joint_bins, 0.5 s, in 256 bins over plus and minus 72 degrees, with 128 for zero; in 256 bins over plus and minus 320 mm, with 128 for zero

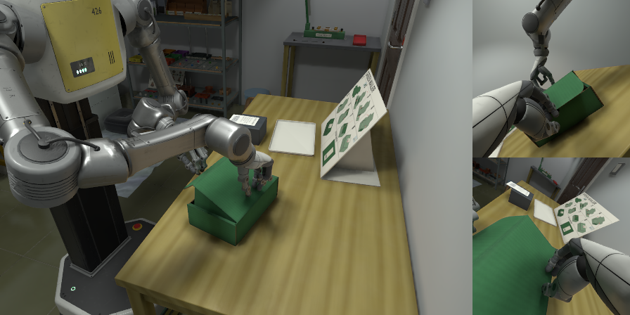R joints 59 37 -72 100 68 -47 -2, 612 9 866, 0 0 -100, 26 96 0, 22, tips 15 31 135, 25 70 135, 7 69 135, -11 44 71. L joints 3 22 -69 124 -47 -78 67, 417 30 857, 43 -4 -90, -90 9 -43, 8, tips 17 -38 134, 26 -62 135, 7 -63 135, -11 -44 71. Torso joints 767. Base. Camera 875 -633 1403, -37 76 -54, 90 44 0

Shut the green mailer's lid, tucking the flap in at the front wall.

127 129 128 130 125 128 131 59 128 128 128 128 128 128 128 128 128 128 128 128 127 132 128 118 113 141 142 21 128 128 128 128 128 128 128 128 128 128 128 128 128 128 128 128
